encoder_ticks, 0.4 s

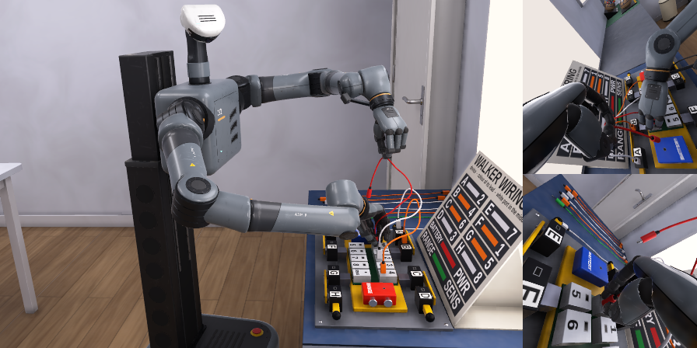R joints 29 63 -44 91 -70 39 104, 567 -151 59, 31 15 -94, 23 95 22, 3, tips 13 38 122, 24 57 126, 6 57 125, -13 56 122. L joints 85 44 -67 99 84 -59 16, 592 -72 260, 1 -1 -100, -52 85 -1, 0, tips 17 -39 108, 24 -50 109, 6 -45 63, -14 -42 56. Torso joints 556. Base. Camera 609 -1358 623, -26 92 -30, 97 26 -5
2383,2760,1551,3085,1246,2490,3233,3,13,38,122,24,57,126,6,57,125,-13,56,122,3012,2547,1288,3174,3002,1381,2232,0,17,-39,108,24,-50,109,6,-45,63,-14,-42,56,556,0,0,2048

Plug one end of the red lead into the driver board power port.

2383,2777,1552,3104,1241,2488,3248,38,19,16,124,25,71,125,6,70,125,-15,70,121,3014,2545,1289,3170,3003,1379,2232,0,19,-50,101,23,-39,102,6,-45,63,-13,-43,56,557,0,0,2048
